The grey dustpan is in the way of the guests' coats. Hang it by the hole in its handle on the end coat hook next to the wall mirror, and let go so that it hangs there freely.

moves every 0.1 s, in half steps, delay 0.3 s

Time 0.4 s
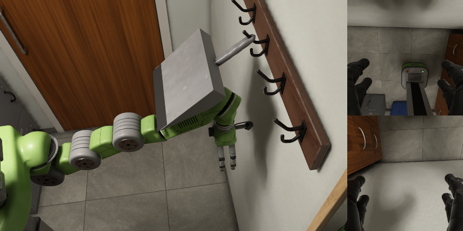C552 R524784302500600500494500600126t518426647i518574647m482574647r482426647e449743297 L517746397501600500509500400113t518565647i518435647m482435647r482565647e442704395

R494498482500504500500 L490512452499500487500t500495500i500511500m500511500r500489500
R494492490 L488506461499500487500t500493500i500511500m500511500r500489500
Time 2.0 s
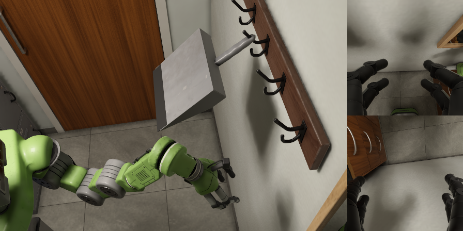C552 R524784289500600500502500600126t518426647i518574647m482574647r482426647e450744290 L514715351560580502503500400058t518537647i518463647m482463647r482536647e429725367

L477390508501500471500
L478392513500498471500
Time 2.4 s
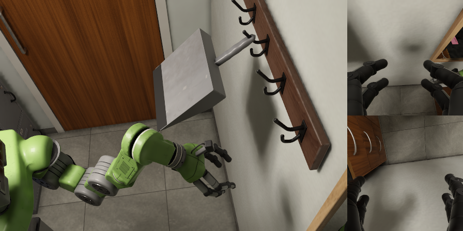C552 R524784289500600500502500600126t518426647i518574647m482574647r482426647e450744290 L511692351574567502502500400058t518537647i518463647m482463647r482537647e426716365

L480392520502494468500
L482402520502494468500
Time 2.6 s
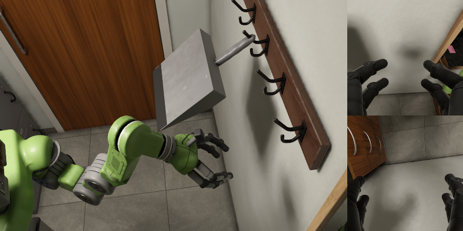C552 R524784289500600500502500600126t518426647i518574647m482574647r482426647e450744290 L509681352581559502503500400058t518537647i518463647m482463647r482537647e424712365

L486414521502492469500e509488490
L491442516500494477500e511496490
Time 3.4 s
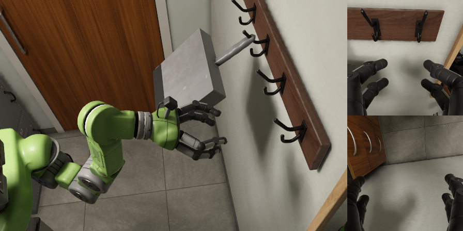C552 R524784289500600500502500600126t518426647i518574647m482574647r482426647e450744290 L506654357594534508509500400058t518537647i518463647m482463647r482537647e423704363

R493496504 L492498506
R493496504 L492498506
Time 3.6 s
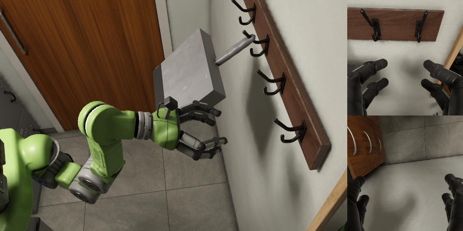C552 R524784289500600500502500600126t518426647i518574647m482574647r482426647e450744290 L506654357594534508509500400058t518537647i518463647m482463647r482537647e423705363

R493496502
hold
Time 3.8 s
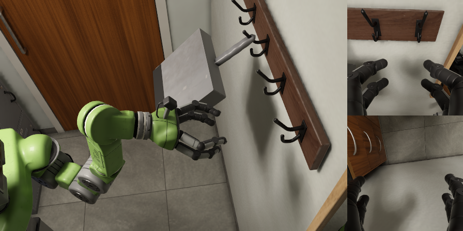C552 R524784289500600500502500600126t518426647i518574647m482574647r482426647e450744290 L506653357594534508509500400058t518537647i518463647m482463647r482537647e423705363

hold
hold
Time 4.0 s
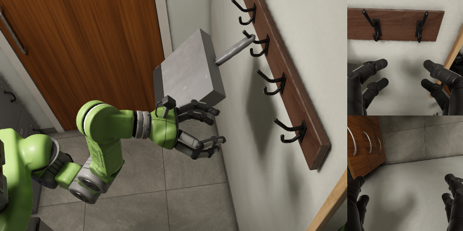C552 R524784290500600500502500600126t518426647i518574647m482574647r482426647e449744291 L505653357594534508509500400058t518537647i518463647m482463647r482537647e423705363

R495494503 L495494503
R495482503e504484501 L495482503e502484501
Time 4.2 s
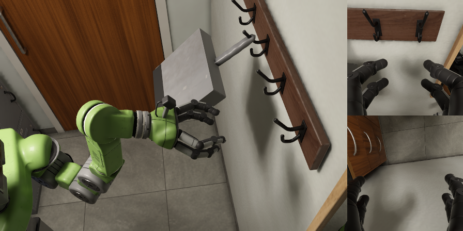C552 R523784289500600500502500600126t518426647i518574647m482574647r482426647e449744290 L505653357594534508509500400058t518537647i518463647m482463647r482537647e423705363

R495464503e504468501 L495466503e502466501
R496448501e504454501 L495450503e501452502
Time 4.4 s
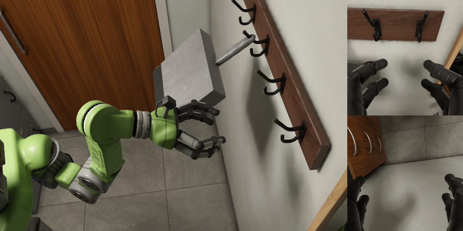C552 R523784289500600500502500600126t518426647i518574647m482574647r482426647e449744290 L505653357594534508509500400058t518537647i518463647m482463647r482537647e423705363

R496444501e504448501 L495444503e501446502
R496446501e504450501 L495448503e504450501
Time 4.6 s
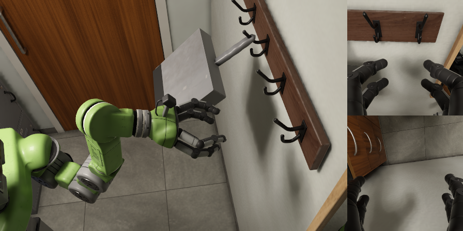C552 R523782289500600500502500600126t518426647i518574647m482574647r482426647e449743291 L505651357594534508509500400058t518537647i518463647m482463647r482537647e423703363

R495452503e504456501 L495454503e504456501
R497458503e504458501 L497458503e504458501
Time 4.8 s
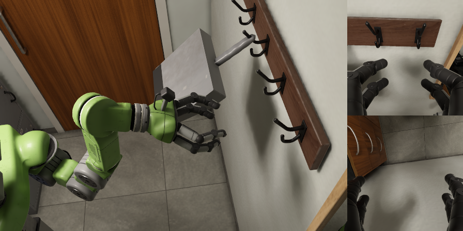C552 R523776289500600500502500600126t518426647i518574647m482574647r482426647e449738291 L505646357594534508509500400058t518537647i518463647m482463647r482537647e422698363

R497458503e504458501 L497458503e504458501
R496458501e502460501 L497458503e504460501
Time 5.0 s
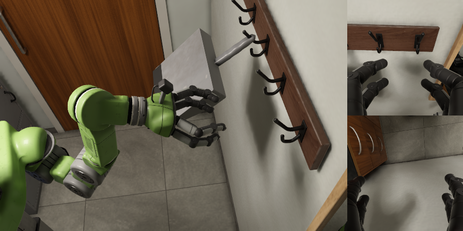C552 R523771289500600500502500600126t518426647i518574647m482574647r482426647e449733290 L505640357594534508509500400058t518537647i518463647m482463647r482537647e422692363

R496462501e502466501 L495464503e504466499
R496474501e501474502 L495476503e507478498
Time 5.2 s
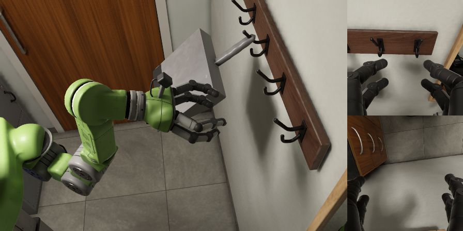C552 R524767290500600500502500600126t518426647i518574647m482574647r482426647e449728291 L505636357594534508509500400058t518537647i518463647m482463647r482537647e422688363

hold
Re501498502 Le506498500
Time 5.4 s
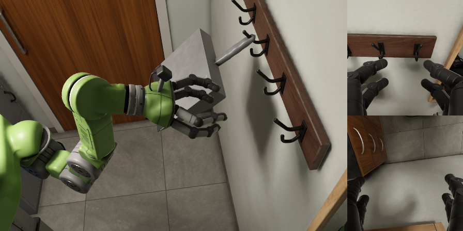C552 R524762289500600500502500600126t518426647i518574647m482574647r482426647e449724291 L505632357594534508509500400058t518537647i518463647m482463647r482537647e422684363

hold
hold
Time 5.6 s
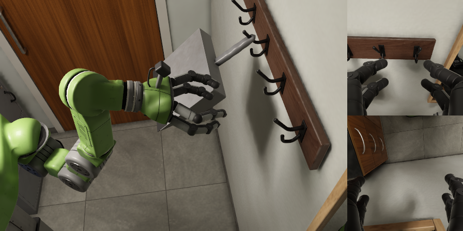C552 R523760289500600500501500600126t518426647i518574647m482574647r482426647e449721290 L505630357594534508509500400058t518537647i518463647m482463647r482537647e423681363

L495498503
L496498515
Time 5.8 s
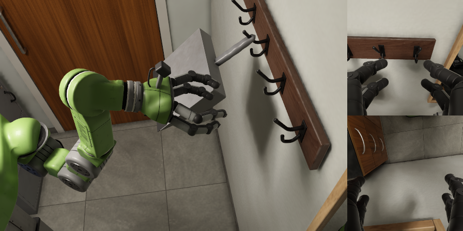C552 R523761289500600500501500600126t518426647i518574647m482574647r482426647e449721290 L505630357594534508509500400058t518537647i518463647m482463647r482537647e423681363

L497498543499500502500
L501500573
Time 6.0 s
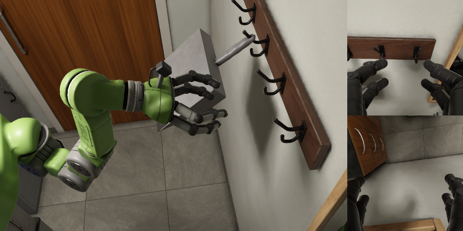C552 R524761289500600500502500600126t518426647i518574647m482574647r482426647e449721290 L506630357594534508509500400058t518537647i518463647m482463647r482537647e423681363

L503500596501500502500
L504502609501500504500
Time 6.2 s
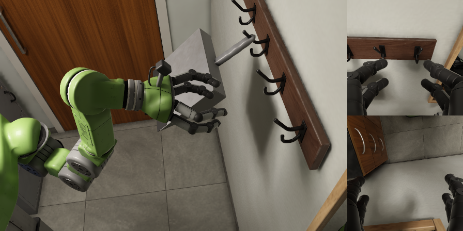C552 R524760289500600501502499600126t518426647i518574647m482574647r482426647e449720290 L505630359594534508509500400058t518537647i518463647m482463647r482537647e423681363

L503502611
L505500607499500504500
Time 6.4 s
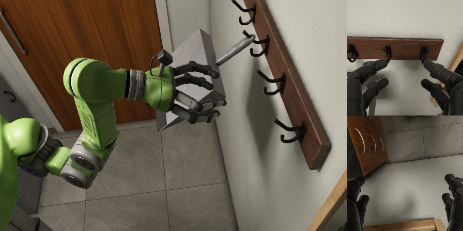C552 R523760289500600501502499600126t518426647i518574647m482574647r482426647e449720290 L506630367593535508509500400058t518537647i518463647m482463647r482537647e424681368

R494498500 L506502603
L506508601501500502500
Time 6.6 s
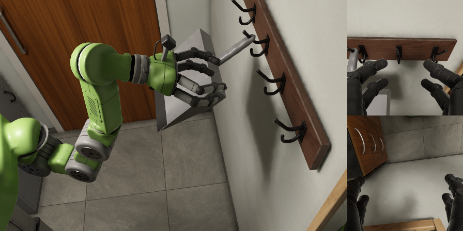C552 R524760290500600500502500600126t518426647i518574647m482574647r482426647e449720290 L507631378593536508509501400058t518537647i518463647m482463647r482537647e426681375

L512518601
L518522594
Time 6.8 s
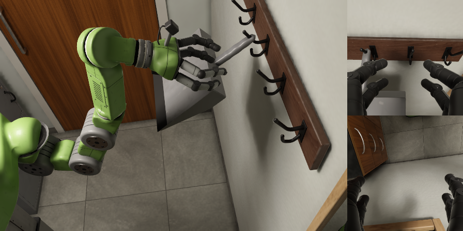C552 R524760290500600500502500600126t518426647i518574647m482574647r482426647e449720290 L508631389592538508509500400058t518537647i518463647m482463647r482537647e427681383

L519524582
L516522564
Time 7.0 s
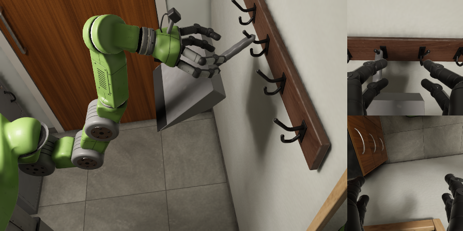C552 R523760290500600500502500600126t518426647i518574647m482574647r482426647e449721290 L509632399592538508508501400058t518537647i518463647m482463647r482537647e428681391

L511516544
L503508526
